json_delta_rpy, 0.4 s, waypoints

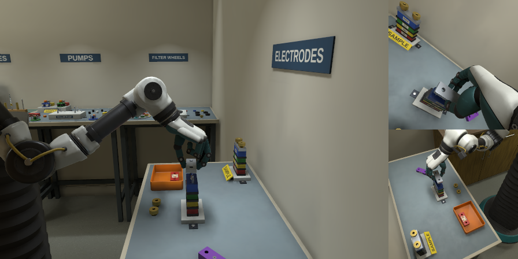R 530 -393 152, -1 0 -100, 89 -45 -1, 23, tips 15 26 124, 23 65 125, 6 64 125, -10 42 56, -22 42 51. Base. Camera 196 -998 432, 48 84 -26, 87 -49 0

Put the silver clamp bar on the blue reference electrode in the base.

{"arm": {"position": {"x": 0.4, "y": -0.5, "z": -2.2}, "rotation": {"roll": -0.1, "pitch": -0.2, "yaw": 0.0}, "grip": 0.09, "thumb": {"thumb_x": 0.8, "thumb_y": 14.3, "thumb_z": -3.7}, "index": {"index_x": -0.9, "index_y": -7.5, "index_z": -2.0}, "middle": {"middle_x": 0.1, "middle_y": -7.2, "middle_z": -2.8}, "ring": {"ring_x": -0.2, "ring_y": 0.3, "ring_z": -0.4}, "little": {"little_x": 0.7, "little_y": -0.9, "little_z": 0.8}}, "base": {"forward": 0.0, "left": -0.1, "turn_left": 0.0}}
